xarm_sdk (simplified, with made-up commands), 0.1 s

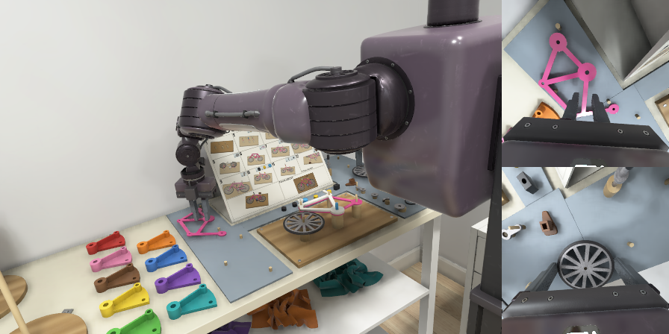R 549 -343 829, 0 0 -100, 92 -39 0, 108. L 638 263 846, 0 0 -100, -71 -71 0, 24. Base. Camera -305 587 1376, 81 -44 -37, -52 -84 -13
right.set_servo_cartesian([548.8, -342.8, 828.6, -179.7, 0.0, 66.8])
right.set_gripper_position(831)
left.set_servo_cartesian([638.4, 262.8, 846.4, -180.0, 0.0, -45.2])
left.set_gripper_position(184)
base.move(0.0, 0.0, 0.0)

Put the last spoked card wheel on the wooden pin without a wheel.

right.set_servo_cartesian([549.3, -342.7, 834.5, -179.8, 0.1, 66.8])
right.set_gripper_position(758)
left.set_servo_cartesian([638.4, 262.7, 846.5, -180.1, -0.1, -45.2])
